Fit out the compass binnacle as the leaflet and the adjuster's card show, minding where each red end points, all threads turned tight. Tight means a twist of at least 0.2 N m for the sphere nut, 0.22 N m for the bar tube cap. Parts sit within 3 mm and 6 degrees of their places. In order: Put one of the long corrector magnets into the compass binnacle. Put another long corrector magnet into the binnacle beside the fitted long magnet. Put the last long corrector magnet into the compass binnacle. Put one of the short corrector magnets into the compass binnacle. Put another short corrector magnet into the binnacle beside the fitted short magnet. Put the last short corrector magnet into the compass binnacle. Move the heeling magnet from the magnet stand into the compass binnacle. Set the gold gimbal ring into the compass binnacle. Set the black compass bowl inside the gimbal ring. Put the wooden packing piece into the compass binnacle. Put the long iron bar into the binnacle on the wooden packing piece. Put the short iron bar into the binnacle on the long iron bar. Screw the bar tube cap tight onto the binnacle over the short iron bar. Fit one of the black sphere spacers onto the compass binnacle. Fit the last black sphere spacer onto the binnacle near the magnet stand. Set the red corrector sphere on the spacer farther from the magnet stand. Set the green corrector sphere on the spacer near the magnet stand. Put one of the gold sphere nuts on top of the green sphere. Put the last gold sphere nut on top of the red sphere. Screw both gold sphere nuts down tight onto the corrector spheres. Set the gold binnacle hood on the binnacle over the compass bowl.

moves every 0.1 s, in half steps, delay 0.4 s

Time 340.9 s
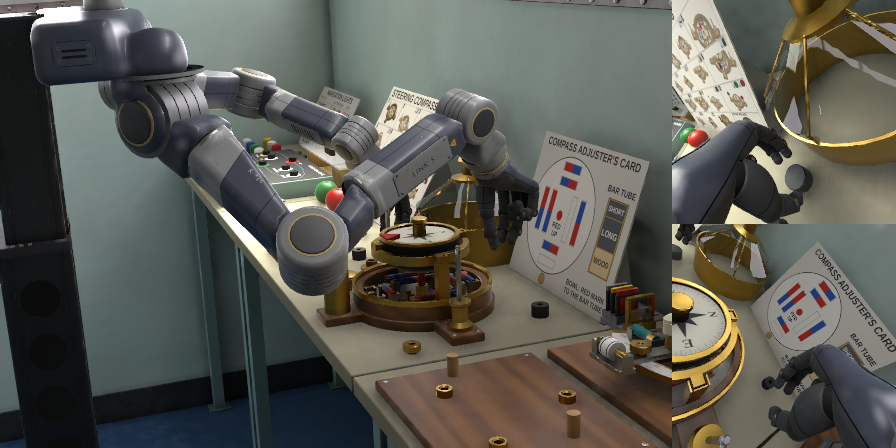C516 R558613617500600499563500578021t515529624i523565626m506565625r490540566l478539560e487595555 L522638723500600500452500412042t515482625i524425626m506425626r490460566l479460559e453569752

hold
hold
hold
L498500501t500494500i500506500m500506500
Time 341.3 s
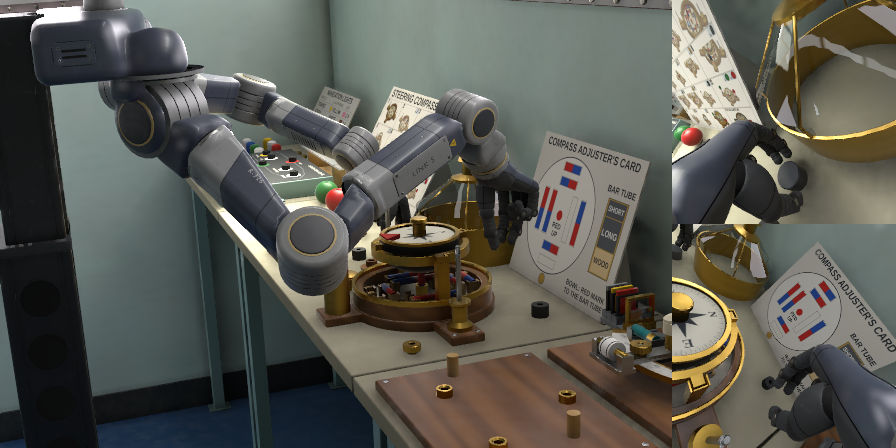C516 R558613617500600499563500578021t515529624i523565626m506565625r490540566l478539560e487595555 L522644724500600500452500412042t515482625i524425626m506425626r490460566l479460559e453572751

hold
Li500506500m500506500
Lt500495500i500506500m500506500
Lt500501500i500506500m500506500
Lt500496499i500503499m500502499
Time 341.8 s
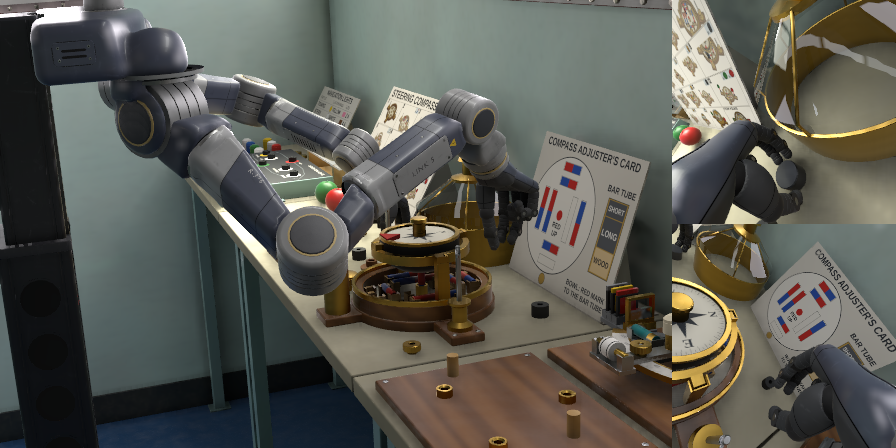C516 R558613617500600499563500578021t515529624i523565626m506565625r490540566l478539560e487595555 L522644724500600500452500412037t515479625i524428626m506428626r490460566l479460559e453573751

L497500499t501487497i499505498m500504497r500500498l500500498
Lt502478494i499507497m500506496r500500497
Lt502478494i498509498m500508497l500500497
L497492499i498510497m500510497r500500497
L497466499r500500497l501500498e504482502
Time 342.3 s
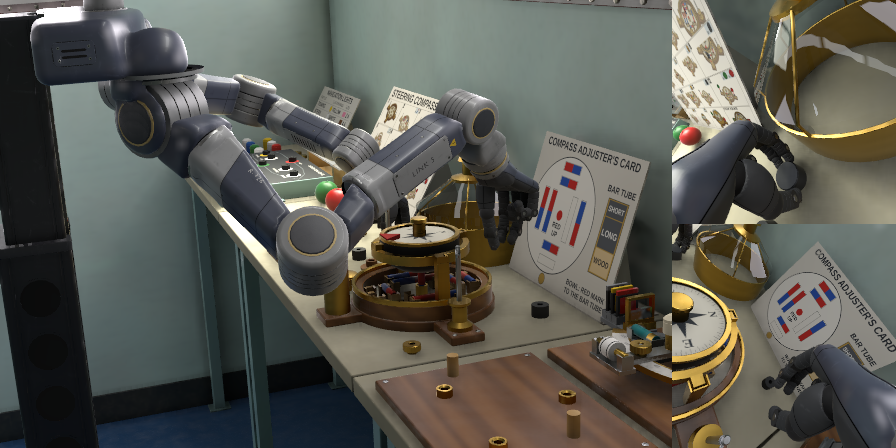C516 R558613617500600499563500578021t515529624i523565626m506565625r490540566l478539560e487595555 L523644724500600500452500412030t515479625i524433626m506433626r490460566l479460559e453573751

L498436497i499511497l501499498e502464508
L495406487500506500500r500500497l501499498e500452512
L489390474500512500500e502448508
L482392457500518500500r500500497l500500498e503448505
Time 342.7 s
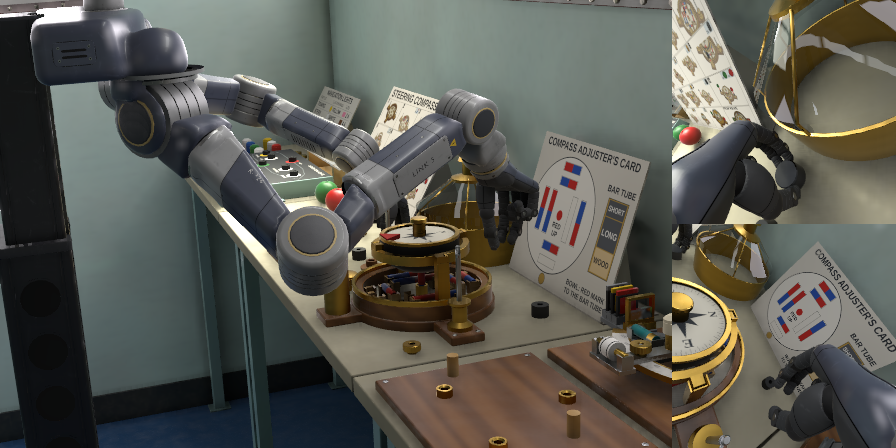C516 R558613617500600499563500578021t515529624i523565626m506565625r490540566l478539560e487595555 L522644723500600500452500412028t515475624i524432625m506432625r490460563l479460556e453573751

L478404443498524501500e508454498
L474422429498532501500r499499498l499500498e510462494
L472438417500538500500e516470488
L468456410500540500500e521476481
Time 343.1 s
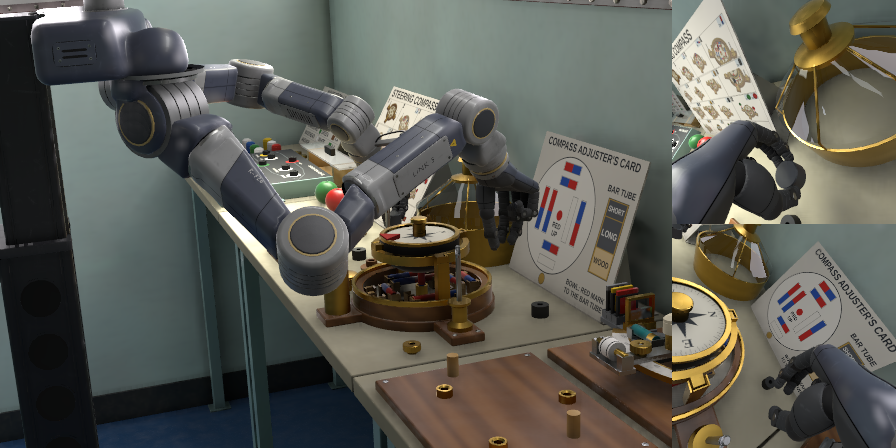C516 R558613617500600499563500578021t515529624i523565626m506565625r490540566l478539560e487595555 L521626720500600500448500414028t515475624i524433625m507432625r491460560l479459554e453563754

Re503498501 L466470406500540500500r500499499l500499499e526484478
L466482404500542500500e528494477
L466490404500542500500e533500469
L466496404498542501500r500499499e534500464
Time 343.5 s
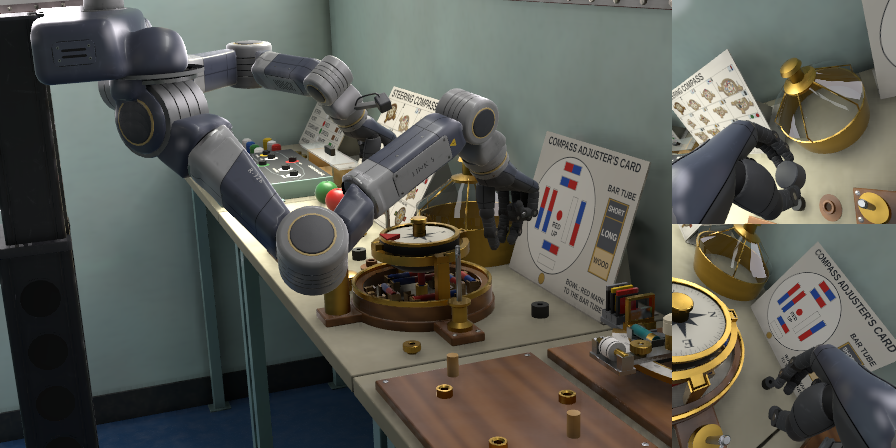C516 R558613617500600499563500578021t515529624i523565626m506565625r490540566l478539560e487595555 L516608705500600500430500429028t515475624i524433625m507432625r490459557l478459552e455554753

L466500404498542501500e534502464
L465504405500544500500e534502459
L464504403500544500500e536504451
L466506404498542501500e534504452
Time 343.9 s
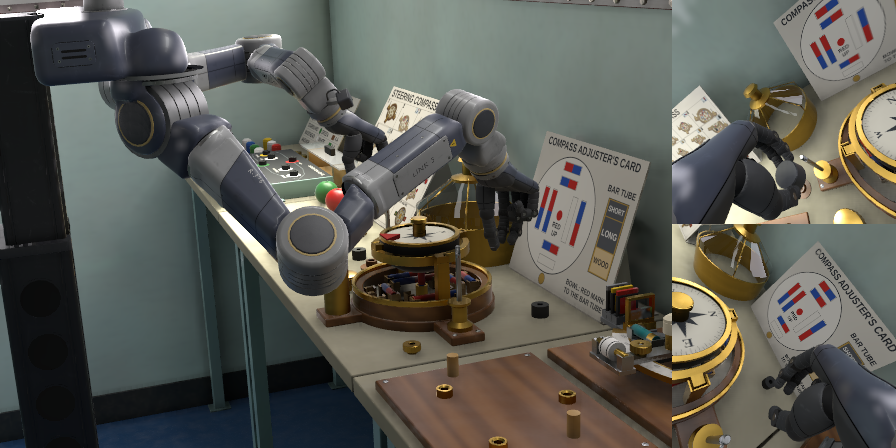C516 R558613617500600499563500578021t515529624i523565626m506565625r490540566l478539560e487595555 L509603684500600501411500455028t515475624i524433625m507432625r490458556l478458551e462552747

L466510404497542499500e532506448
L466516411499540498500e529512448
L469522421500536500500e525514452
L479528445498524501500
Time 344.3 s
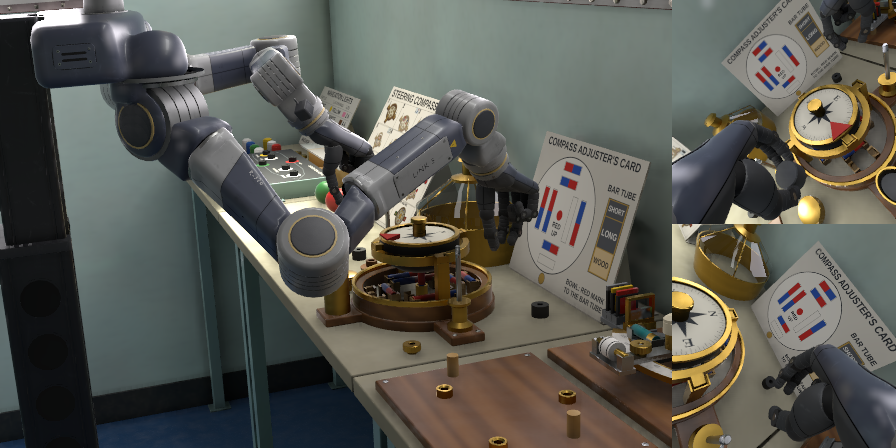C516 R558613617500600499563500578021t515529624i523565626m506565625r490540566l478539560e488595555 L502604662500600501401500486028t515475624i524433625m507432625r490457556l478458551e470552737

L487530470498514501500
L493518488
L495504499499502498500
L497498502
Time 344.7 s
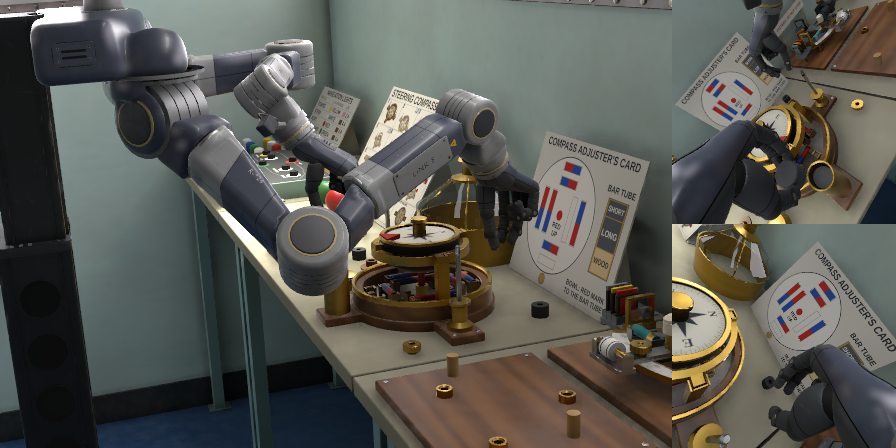C516 R558613617500600499563500578021t515529624i523565626m506565625r490540566l478539560e487595555 L495608642500600501401500517028t515475624i524433625m507432625r490457556l478458551e477554725

hold
hold
hold
Lt503480494r500499500
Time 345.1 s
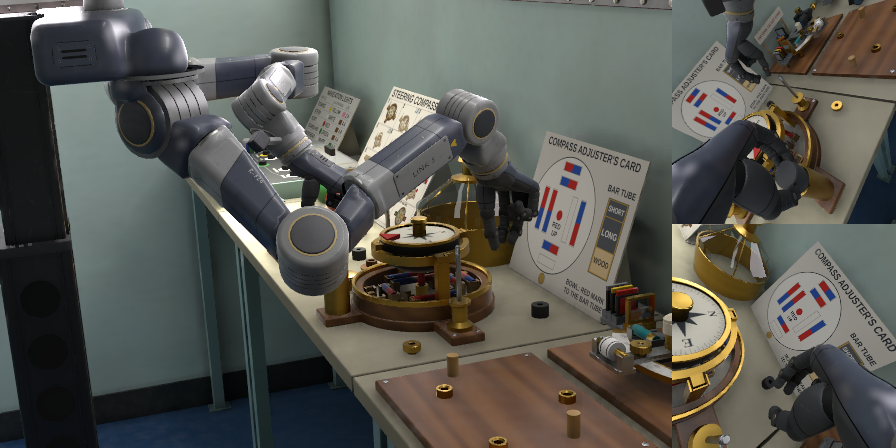C516 R558613617500600499563500578021t515529624i523565626m506565625r490540566l478539560e487595555 L493613638500600500403500524028t515475624i524433625m507432625r490457556l478458551e478557722

L498498504
hold
hold
hold
L496502500503500498500
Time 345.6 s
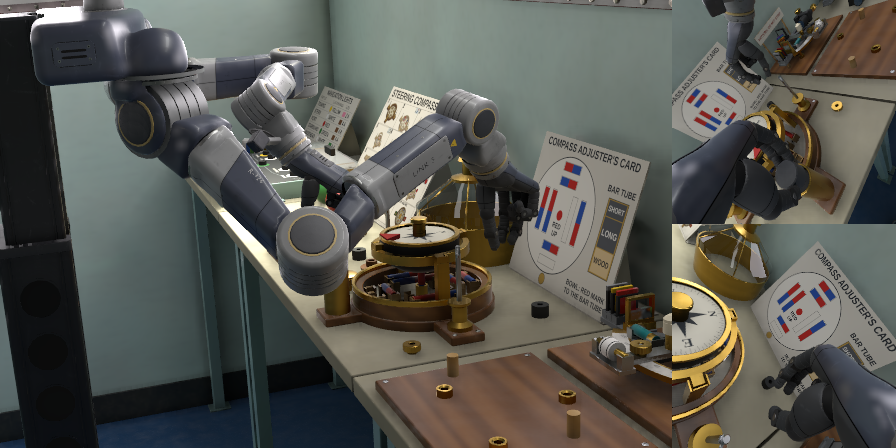C516 R558613617500600499563500578021t515529624i523565626m506565625r490540566l478539560e487595555 L494613638500600500403500523028t515475624i524433625m507432625r490457556l478458551e478557722

L495506499506500494500
L495516499504500495500
L496522500
L497516502
L496508500500500500500
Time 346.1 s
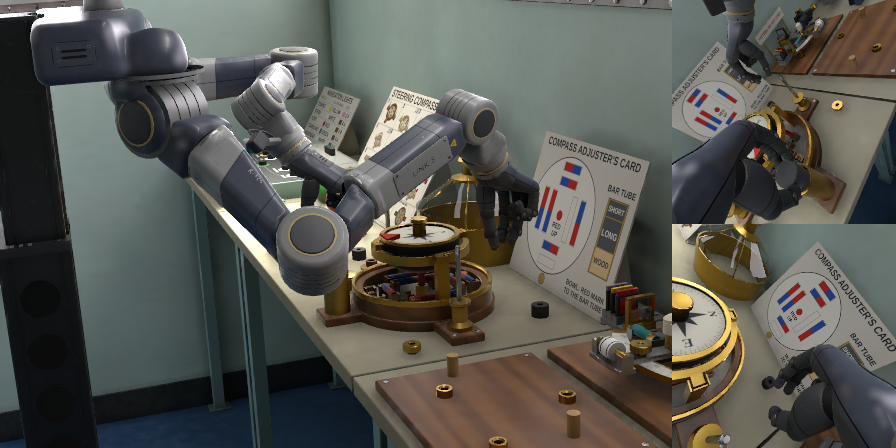C516 R558613617500600499563500578021t515529624i523565626m506565625r490540566l478539560e487595555 L493613638501600501403500523027t516475624i524433625m507433625r490457556l478458551e478557722

hold
hold
hold
hold
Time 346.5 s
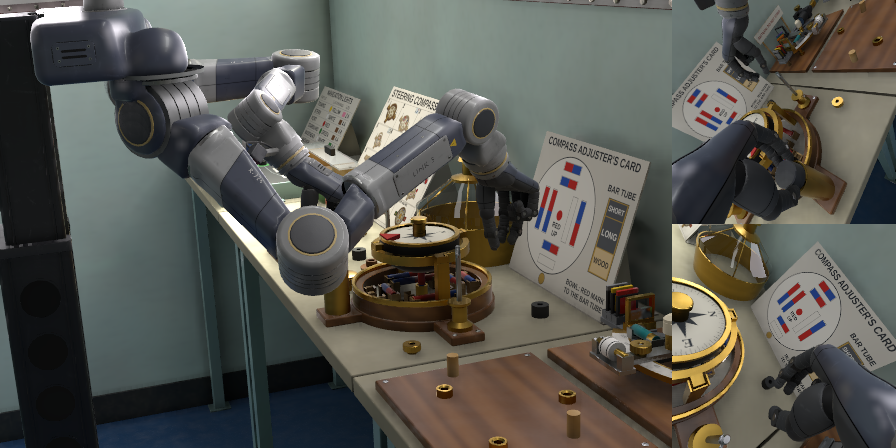C516 R558613617500600499563500578021t515529624i523565626m506565625r490540566l478539560e487595555 L493617638503600503403502523027t515475624i524432625m507432626r490457556l478458551e478558720

Lt501490498i499506499m499505498
Lt499500500i500501500m500501500
Lt500502500i500499500m500499500
L497494502t500503500i500497500m501497500
L497480511500498500500t501503500i500496500m500496500e497480511
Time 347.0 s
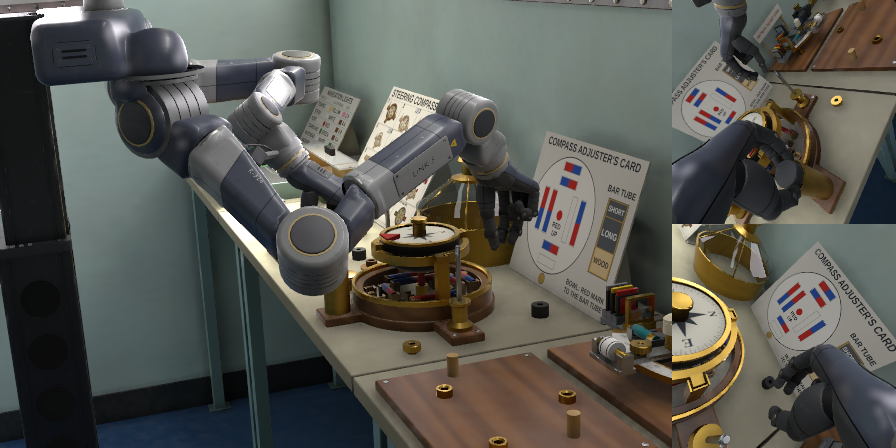C516 R558613617500600499563500578021t515529624i523565626m506565625r490540566l478539560e487595555 L493617638503600503403502523027t516475624i524432625m507432626r490457556l478458551e478559720

L498468524500496500500t500507500i500492500m500491500r500501502l500501501e493474523
R497498502 L501482553498490501500t500512500i500487500m500487500r500502505l501503503
L504504581498486501500r500501504l500501504
L504522597498482501500m500494499r500503504l501501503e451508590
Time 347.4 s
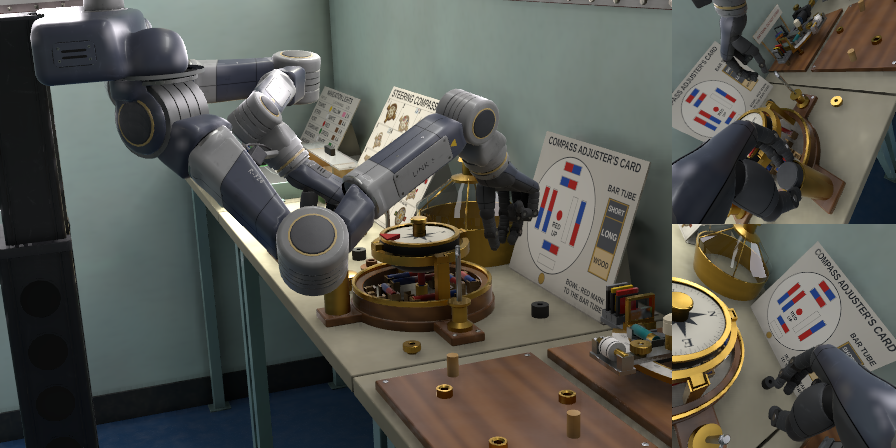C516 R558613617500600499563500578021t515529624i523565626m506565625r490540566l478539560e487595555 L493617638503600503403502523032t515477624i525431626m507430626r490457556l478458551e478558720

L505534602497482502500i499498499r500502504l501500502e439512585
L502544598497482502500i499499500l500499503e433520579
L503552591498484501500l500500503e432522570
L504562577498486501500r500500502e442524551
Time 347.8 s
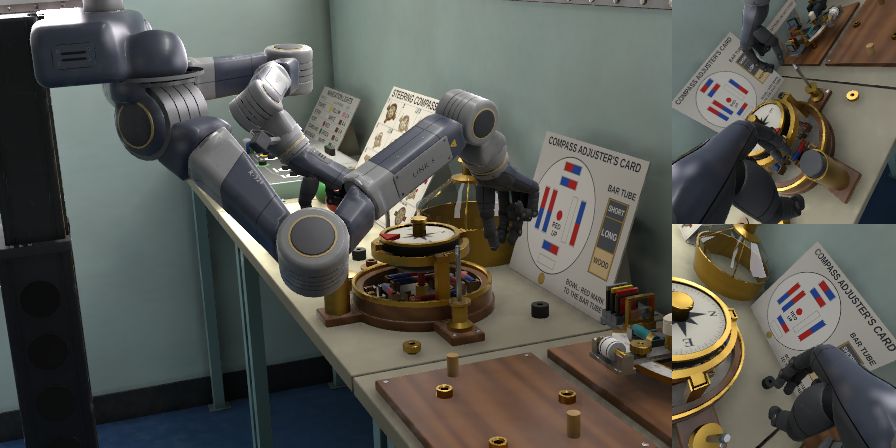C516 R558613617500600500563500578021t515529624i523565626m506565625r490540566l478539560e488595555 L494614648502600502401502517055t515488624i525418626m507418626r490458560l478461554e474556730

L502566559498488501500
L500558535l500500501
L498544513r500499501
L498524501l501500501
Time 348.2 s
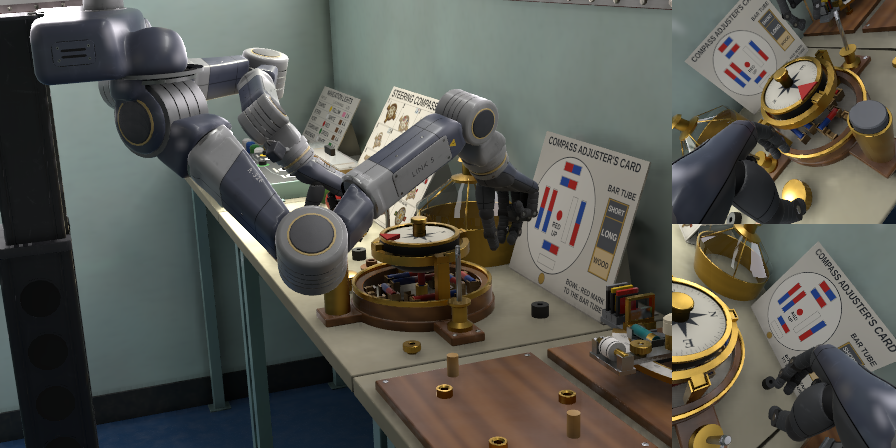C516 R558613617500600499563500578021t515529624i523565626m506565625r490540566l478539560e487595555 L495623670501600500400501503059t515490624i524416626m507416625r490460564l478460557e460560749

L498508501
hold
hold
L500506500
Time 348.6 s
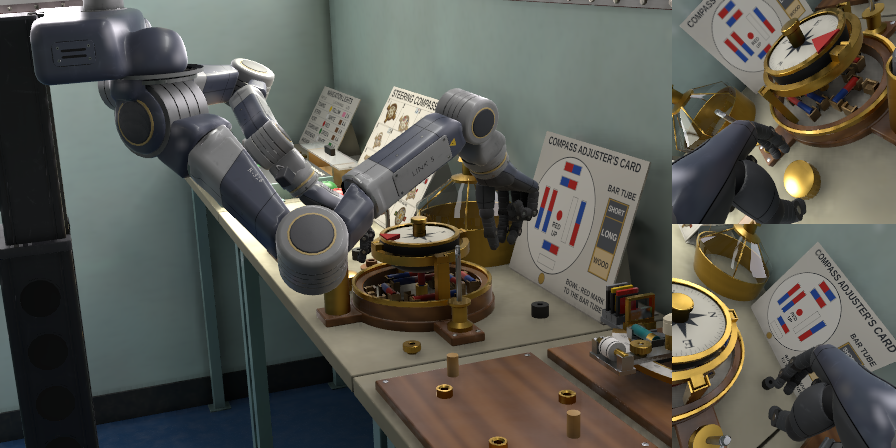C516 R558613617500600499563500578021t515529624i523565626m506565625r490540566l478539560e487595555 L496636679500600499400500498059t515490624i524416626m507416625r490460565l478460559e452566754

L500516500
L499528498500498500500e507514489
L499534498
L497524499500500500500
